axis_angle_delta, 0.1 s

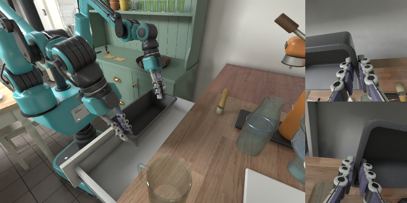R 599 -232 990, 30 11 -95, 18 97 17, 10. L 615 24 990, 34 -23 -91, 18 97 -17, 10. Camera 811 -479 1328, -35 74 -58, 91 42 -1

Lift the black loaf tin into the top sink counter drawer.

right position: 0.0 0.0 -1.7; rotation: -0.78 0.22 0.59 0.1; gripper: 0.0
left position: 0.0 0.0 -1.7; rotation: 0.92 -0.15 0.35 0.3; gripper: 0.0
